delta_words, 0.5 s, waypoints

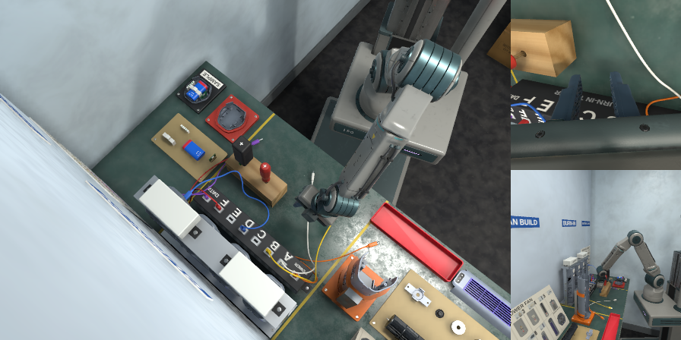R 69 1236 331, -35 92 17, 70 38 -60, 31. Camera 1351, -5 94 34, 100 5 0

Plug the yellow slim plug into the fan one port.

R right 62 down 26 away 2 tipaway 22 cw 3 tipright 28
